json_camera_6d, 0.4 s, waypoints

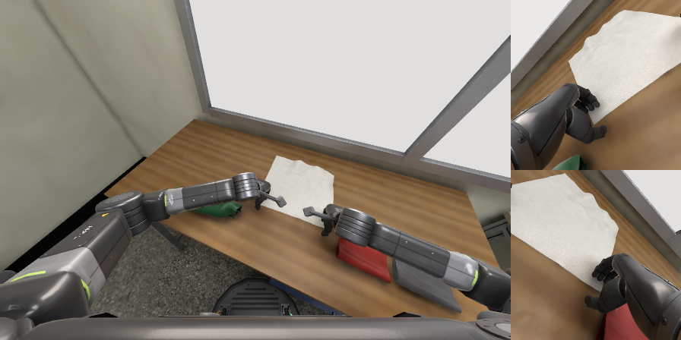R 246 200 605, -4 72 69, 36 -64 68, 40, tips 15 19 124, 21 74 125, 4 74 125, -12 74 122, -27 77 109. L 24 126 669, -4 71 70, -43 62 -65, 40, tips 15 -20 124, 21 -74 125, 4 -74 125, -12 -74 121, -28 -76 109. Base. Head 0 49. Camera 1446, 0 -66 -76
{"right": {"position": [0.246, 0.200, 0.605], "rotation": [-0.932, -0.275, 0.238, 0.362, -0.638, 0.679], "gripper": 0.040, "thumb": [0.015, 0.019, 0.124], "index": [0.021, 0.074, 0.125], "middle": [0.004, 0.074, 0.125], "ring": [-0.012, 0.074, 0.122], "little": [-0.027, 0.077, 0.109]}, "left": {"position": [0.024, 0.126, 0.669], "rotation": [0.901, 0.330, -0.281, -0.432, 0.623, -0.652], "gripper": 0.040, "thumb": [0.015, -0.020, 0.124], "index": [0.021, -0.074, 0.125], "middle": [0.004, -0.074, 0.125], "ring": [-0.012, -0.074, 0.121], "little": [-0.028, -0.076, 0.109]}, "base": [0.000, 0.000, 0.000], "head": [-0.001, 0.849]}

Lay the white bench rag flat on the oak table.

{"right": {"position": [0.244, 0.193, 0.611], "rotation": [-0.935, -0.269, 0.232, 0.353, -0.639, 0.683], "gripper": 0.040, "thumb": [0.015, 0.019, 0.124], "index": [0.021, 0.074, 0.125], "middle": [0.004, 0.074, 0.125], "ring": [-0.012, 0.075, 0.122], "little": [-0.027, 0.077, 0.109]}, "left": {"position": [0.020, 0.123, 0.674], "rotation": [0.908, 0.316, -0.274, -0.417, 0.625, -0.660], "gripper": 0.040, "thumb": [0.015, -0.020, 0.124], "index": [0.021, -0.074, 0.126], "middle": [0.004, -0.075, 0.125], "ring": [-0.012, -0.075, 0.121], "little": [-0.027, -0.077, 0.109]}, "base": [-0.004, 0.001, -0.011], "head": [-0.001, 0.848]}
